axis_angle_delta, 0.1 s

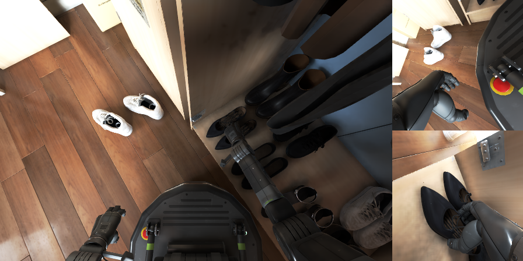R 492 -203 26, 19 -48 -86, 81 57 -14, 48, tips 15 11 124, 21 75 125, 4 73 125, -12 71 121, -27 86 110. L 112 288 169, -33 12 -94, -94 1 33, 63, tips 15 -8 124, 21 -86 125, 4 -86 125, -13 -86 122, -27 -88 110. Base. Head 0 46. Camera 312 0 870, 23 0 -97, 0 -100 0

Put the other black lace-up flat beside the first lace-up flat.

right position: -0.1 0.0 0.0; rotation: -0.74 0.33 0.59 0.1; gripper: 4.9; thumb: 0.0 0.0 0.0; index: 0.0 0.2 0.0; middle: 0.0 0.2 0.0; ring: 0.0 0.2 0.0; little: 0.0 0.2 0.0
left position: 0.0 0.0 0.0; rotation: 0.18 -0.98 -0.03 0.1; gripper: 6.3; thumb: 0.0 0.0 0.0; index: 0.0 0.0 0.0; middle: 0.0 0.1 0.0; little: -0.1 -0.2 -0.1
